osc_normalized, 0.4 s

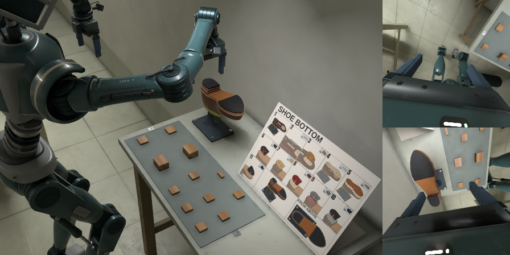R 511 -319 321, 1 1 -100, -98 21 0, 107. L 328 130 315, 0 0 -100, 0 -100 0, 110. Base. Camera -353 -1172 1077, 53 57 -63, 73 -68 0

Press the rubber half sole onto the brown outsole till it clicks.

done
